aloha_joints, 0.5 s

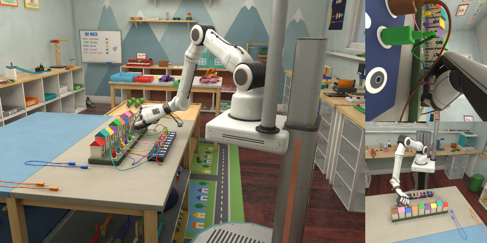R joints 27 57 104 93 68 127, 715 -107 798, 77 -9 -64, 27 94 20, 0, tips 21 53 153, 26 81 158, 9 64 88, -14 61 79, -31 60 72. Torso joints 576. Base. Camera -274 1303 1338, 43 -86 -28, -89 -45 2
[0.464, 0.994, 1.810, 1.622, 1.194, 2.216, 0.00, 0.021, 0.053, 0.153, 0.026, 0.081, 0.158, 0.009, 0.064, 0.088, -0.014, 0.061, 0.079, -0.031, 0.060, 0.072, 0.576, 0.000, 0.000, 0.000]

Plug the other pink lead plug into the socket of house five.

[0.463, 0.987, 1.812, 1.620, 1.194, 2.222, 0.00, 0.029, 0.082, 0.137, 0.033, 0.052, 0.138, 0.009, 0.064, 0.089, -0.014, 0.062, 0.079, -0.031, 0.059, 0.072, 0.576, 0.000, 0.000, 0.000]
